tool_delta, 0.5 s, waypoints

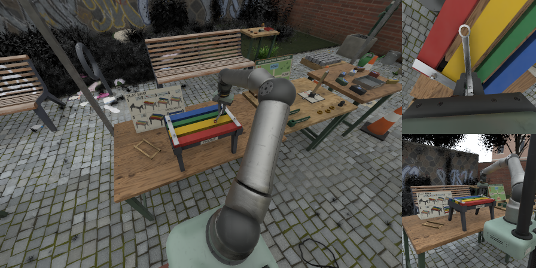R 126 575 700, 0 100 0, -89 0 45, 13. Camera 862, 0 75 67, 100 0 0

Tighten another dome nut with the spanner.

R498498517500500500487
